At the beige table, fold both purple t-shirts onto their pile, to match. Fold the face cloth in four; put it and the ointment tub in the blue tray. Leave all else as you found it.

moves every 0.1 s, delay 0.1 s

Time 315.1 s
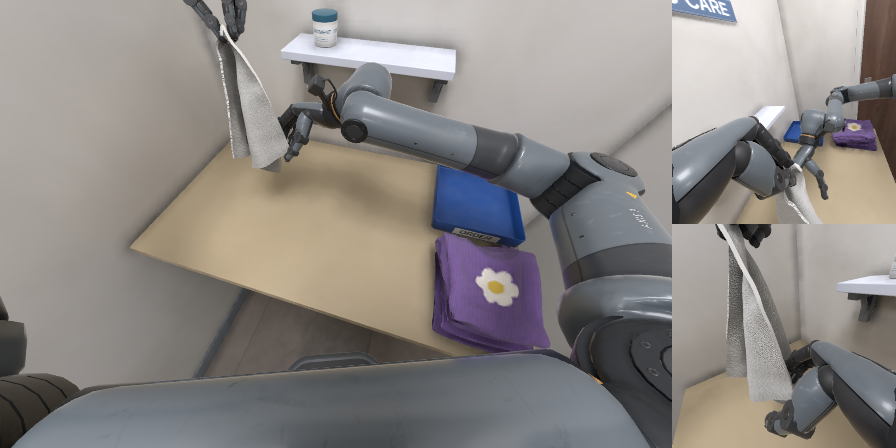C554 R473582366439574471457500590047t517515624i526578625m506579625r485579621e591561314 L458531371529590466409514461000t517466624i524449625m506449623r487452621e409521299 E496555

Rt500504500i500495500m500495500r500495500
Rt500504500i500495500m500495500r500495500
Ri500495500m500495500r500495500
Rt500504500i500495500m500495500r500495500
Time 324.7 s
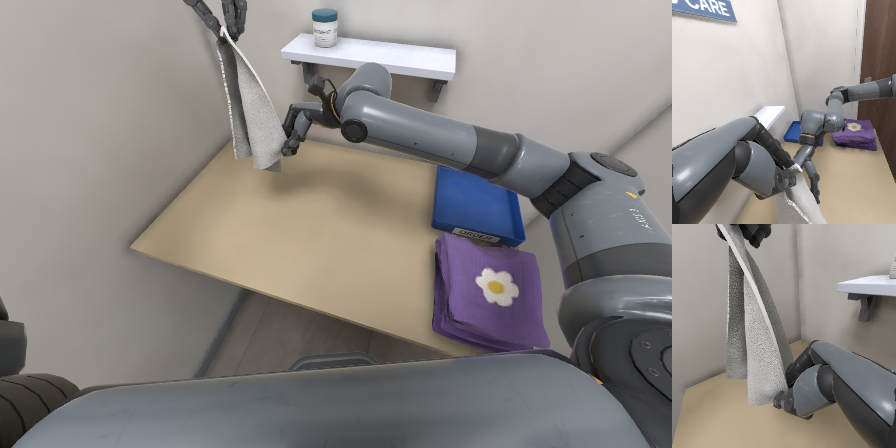C555 R473582366440575472457500590000t516538624i524551625m506552626r487548621e591561314 L458531371529590466409514461000t517466624i524449625m506449623r487452621e409521298 E496555

R510493496504503495500 L499503496502501500500
R513492495505504493500 L499504495503501500500
R515490494506504492500 L499506494503501500500
R516489493507504492500 L499507493502501499500
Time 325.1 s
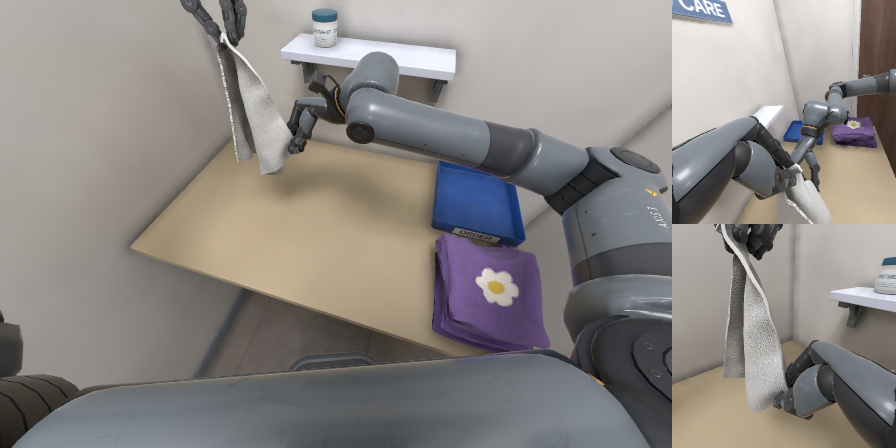C554 R478579365445581479461498592000t516538624i524551625m506552626r487548621e594559313 L458533370528591469409515463000t517466624i524449625m506449623r487452621e406522297 E496555

R517489493508505491500 L499508493503502499500
R517490493507505490500 L499509493503502500500
R516490493507505490500 L500509494503502500500
R515491494507505491500 L499510494503501499500
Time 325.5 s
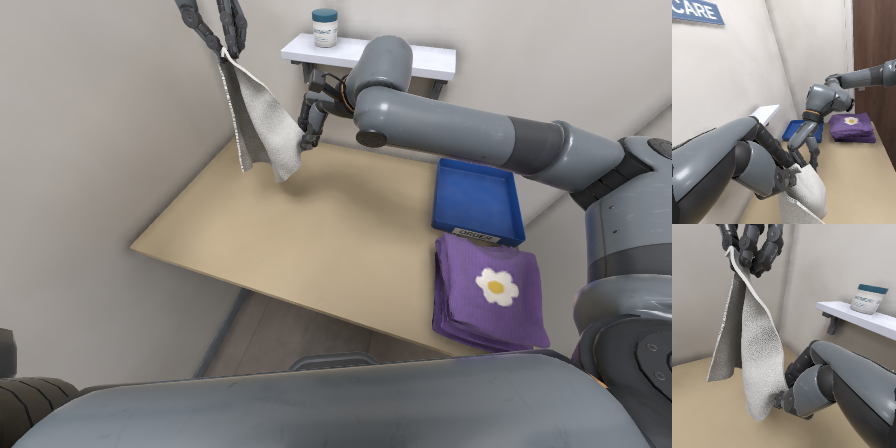C554 R487574362457590494468492594000t516538624i524551625m506552626r487548621e599552310 L457537367528592472408518466000t517466624i524449625m506449623r487452621e401525293 E496555

R515491494507505491500 L499511494503501499500
R514492494507505490500 L499510493503502500500
R514493493507505490500 L500511493503502500500
R514493493507505490500e503486498 L500511494503501499500
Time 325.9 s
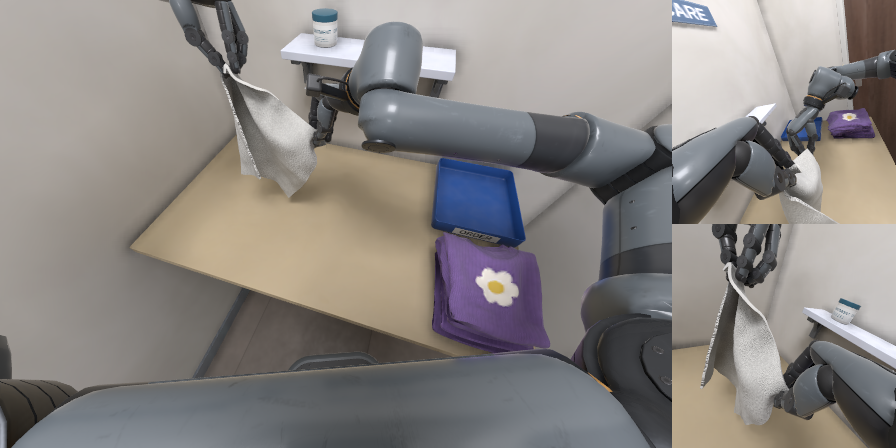C554 R493571360470595507474485595000t516538624i524551625m506553626r487548621e601548309 L457542364528593476407520469000t517466624i524449625m506449623r487452621e396527290 E496555

R513494494506505490500 L500512494503501499500e492501493
R512494495506506490500 L500512494503502500500
R512494494505507490500 L501513493503502500500
R513495494505507490500 L502514493503501499500
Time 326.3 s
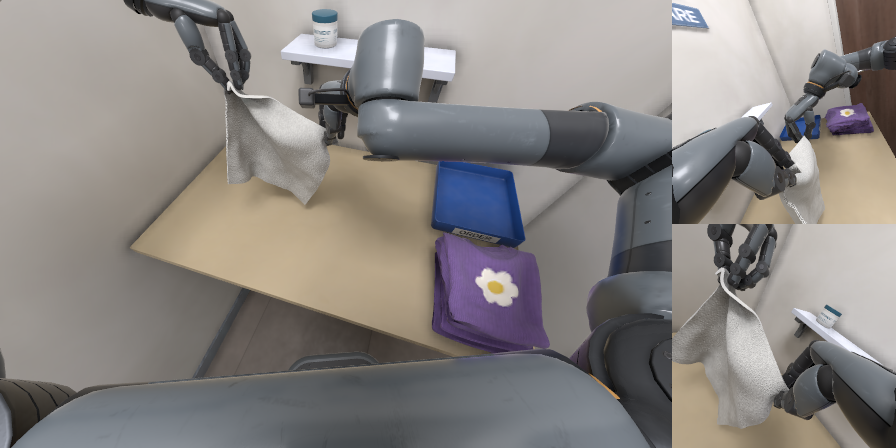C554 R500569358485597517480480596000t516538624i524551625m506553626r487548621e601543309 L457547362528594480407522471000t517466624i524449625m506449623r487452621e393528286 E496555

R511495494505507490500 L503514493503501499500
R511495495505507490500 L503515493503501500500
R511495494505507490500 L504516493503502500500
R511496494505507490500 L504516493503502500500
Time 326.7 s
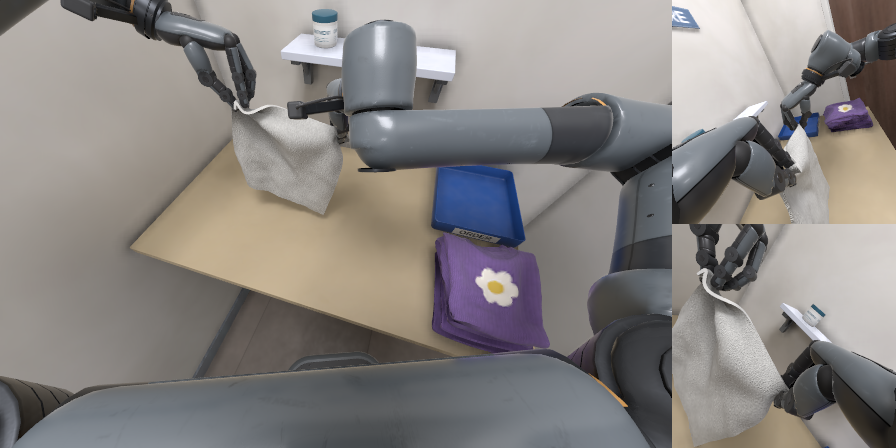C554 R505567356501597526487475596000t515538624i524551625m506553626r487548621e599540310 L459554359528595484406523474000t517466624i524449625m506449623r487452621e390531283 E496555

R510497495505507490500 L505517493503501499500
R509497495505506490500 L505517494503501499500
R508497495504506491500 L505516494503501500500
R507498496504506493500 L504514494503501500500
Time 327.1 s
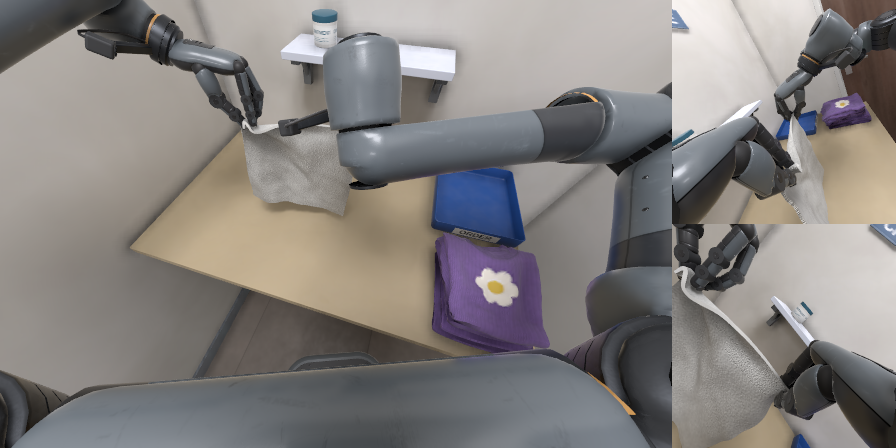C554 R510565354517593532492469595000t515538624i524551625m506553626r487548621e595537312 L461561356529595487406525476000t517466624i524449625m506449623r487452621e388533281 E496555

R506499497503504494500 L503511496
R504499498502502496500 L502507498501501500500e499498497
R502500499501501498500 L502504498
R501500500500501499500
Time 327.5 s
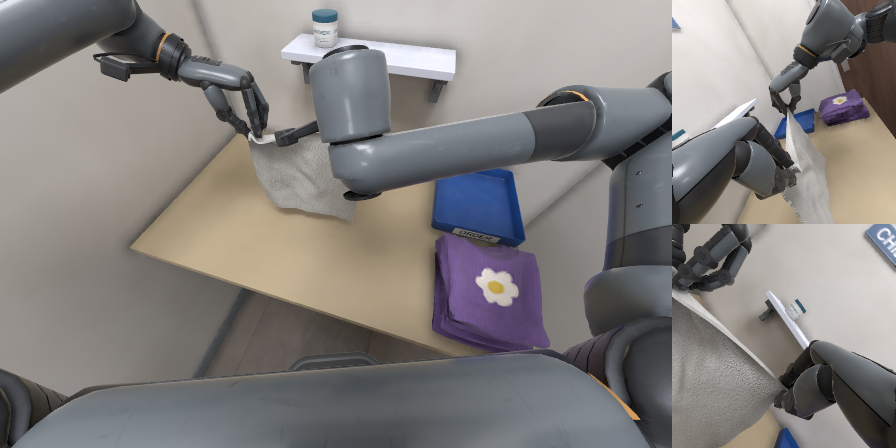C554 R512565353524591534494466594000t515538624i524551625m506553626r487548621e593536313 L462565355528595489406526478000t517466624i524449625m506449624r487452621e387533279 E496555

hold
hold
hold
hold
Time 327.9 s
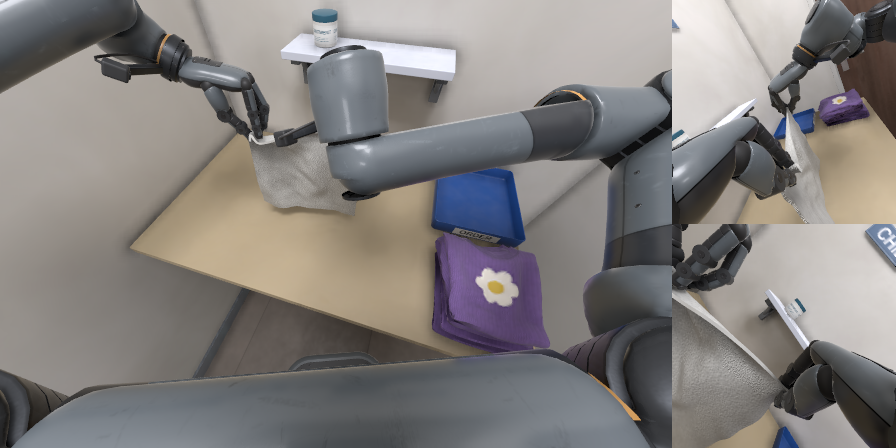C554 R512565353525591534494466594000t515538624i524551625m506553626r487548621e593536313 L462565355528595489406526478000t517466624i524449625m506449624r487452621e387533279 E496555

hold
hold
hold
hold
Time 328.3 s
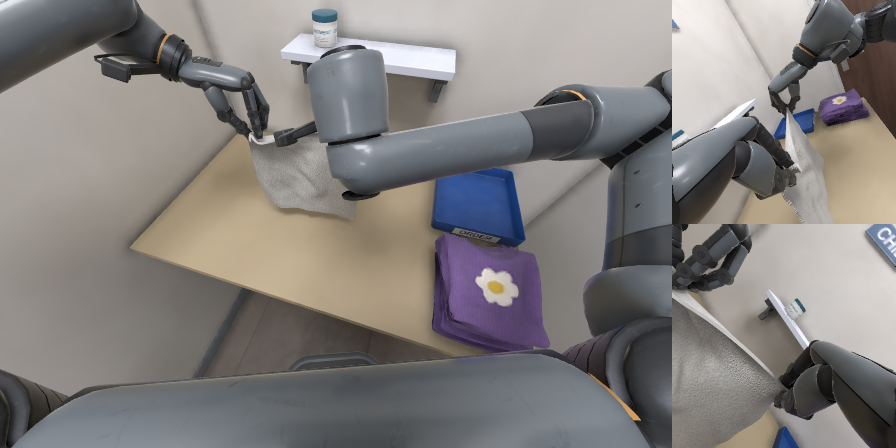C554 R512565353524591534494466594000t515538624i524551625m506553626r487548621e593536313 L462565355528595489406525478000t517466624i524449625m506449624r487452621e387533279 E496555

hold
hold
hold
hold
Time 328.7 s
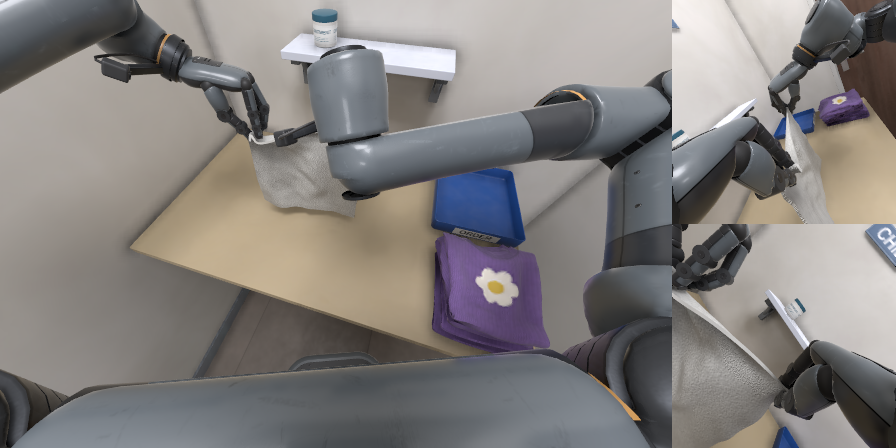C554 R512565353524591534494466594000t515538624i524551625m506553626r487548621e593536313 L462565355528595489406525478000t517466624i524449625m506449624r487452621e387533279 E496555

hold
hold
hold
hold
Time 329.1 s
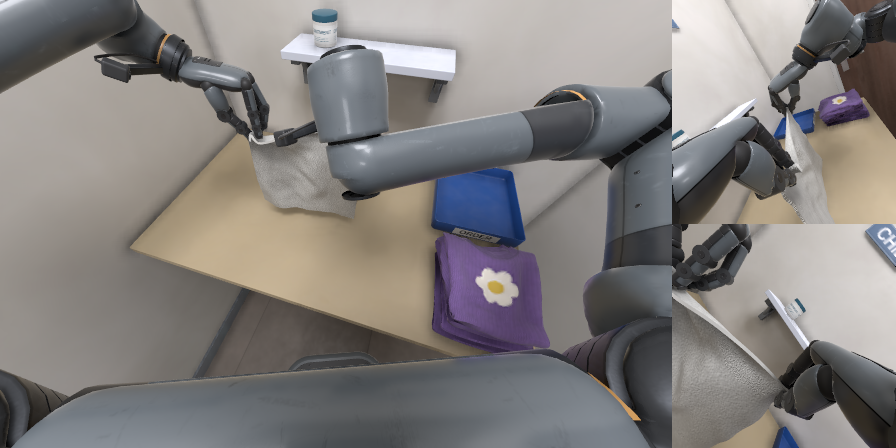C554 R512565353524591534494466594000t515538624i524551625m506553626r487548621e593536313 L462565355528595489406525478000t517466624i524449625m506449624r487452621e387533279 E496555

hold
hold
hold
hold
